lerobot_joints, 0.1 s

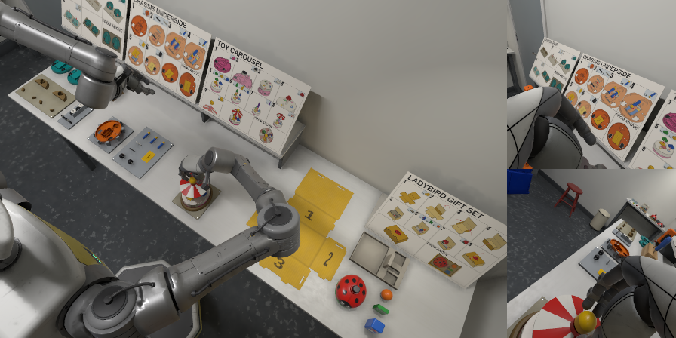R joints 76 44 -96 91 -57 37 118, 525 -3 964, -1 2 -100, -17 98 2, 31, tips 15 27 134, 25 74 135, 6 74 135, -11 44 71. L joints 130 64 -116 122 -112 74 -18, 602 200 1263, 55 -27 -79, -44 -90 0, 15, tips 15 -29 134, 16 -73 135, 7 -47 80, -11 -43 71. Torso joints 826. Base. Camera 201 -449 2015, 41 24 -88, 57 -82 4
{"right_j1.pos": 76.4, "right_j2.pos": 43.6, "right_j3.pos": -96.2, "right_j4.pos": 90.7, "right_j5.pos": -57.2, "right_j6.pos": 36.6, "right_j7.pos": 118.2, "right_grip.pos": 29, "right_thumb_x.pos": 14.7, "right_thumb_y.pos": 27.3, "right_thumb_z.pos": 134.4, "right_index_x.pos": 25.2, "right_index_y.pos": 74.3, "right_index_z.pos": 135.2, "right_middle_x.pos": 6.4, "right_middle_y.pos": 73.7, "right_middle_z.pos": 135.3, "right_ring_x.pos": -10.7, "right_ring_y.pos": 43.6, "right_ring_z.pos": 70.8, "left_j1.pos": 129.9, "left_j2.pos": 63.7, "left_j3.pos": -116.2, "left_j4.pos": 121.6, "left_j5.pos": -111.6, "left_j6.pos": 74.2, "left_j7.pos": -17.9, "left_grip.pos": 14, "left_thumb_x.pos": 15.0, "left_thumb_y.pos": -28.8, "left_thumb_z.pos": 134.1, "left_index_x.pos": 16.1, "left_index_y.pos": -73.1, "left_index_z.pos": 135.4, "left_middle_x.pos": 6.7, "left_middle_y.pos": -46.5, "left_middle_z.pos": 79.5, "left_ring_x.pos": -10.7, "left_ring_y.pos": -43.2, "left_ring_z.pos": 70.9, "t1.pos": 825.7, "forward.pos": 0.0, "left.pos": 0.0, "turn_left.pos": 0.0}

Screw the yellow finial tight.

{"right_j1.pos": 74.6, "right_j2.pos": 37.2, "right_j3.pos": -91.4, "right_j4.pos": 79.8, "right_j5.pos": -51.8, "right_j6.pos": 58.4, "right_j7.pos": 90.4, "right_grip.pos": 30, "right_thumb_x.pos": 14.4, "right_thumb_y.pos": 27.2, "right_thumb_z.pos": 134.4, "right_index_x.pos": 25.2, "right_index_y.pos": 74.3, "right_index_z.pos": 135.2, "right_middle_x.pos": 6.4, "right_middle_y.pos": 73.7, "right_middle_z.pos": 135.3, "right_ring_x.pos": -10.7, "right_ring_y.pos": 43.6, "right_ring_z.pos": 70.9, "left_j1.pos": 129.9, "left_j2.pos": 63.8, "left_j3.pos": -116.2, "left_j4.pos": 121.7, "left_j5.pos": -111.6, "left_j6.pos": 74.2, "left_j7.pos": -17.9, "left_grip.pos": 14, "left_thumb_x.pos": 15.3, "left_thumb_y.pos": -28.8, "left_thumb_z.pos": 134.1, "left_index_x.pos": 15.9, "left_index_y.pos": -72.6, "left_index_z.pos": 135.3, "left_middle_x.pos": 6.5, "left_middle_y.pos": -46.8, "left_middle_z.pos": 79.9, "left_ring_x.pos": -10.7, "left_ring_y.pos": -43.3, "left_ring_z.pos": 70.6, "t1.pos": 825.8, "forward.pos": 0.0, "left.pos": 0.0, "turn_left.pos": 0.0}
